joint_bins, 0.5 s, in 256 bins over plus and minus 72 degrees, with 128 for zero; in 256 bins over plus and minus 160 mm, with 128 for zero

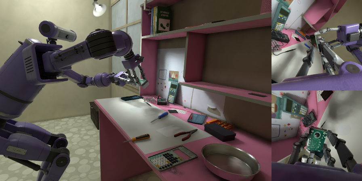R joints 132 93 -77 121 -96 74 138, 644 -207 173, 49 6 -87, -84 -21 -49, 59. L joints 78 53 -37 106 -48 24 -5, 633 -109 155, 18 -98 5, -50 -5 87, 17. Torso joints 223. Camera 148 -1121 328, 44 87 -21, 89 -45 2

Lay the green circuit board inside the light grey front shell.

122 147 130 126 136 132 79 110 124 131 132 130 130 131 126 34 128
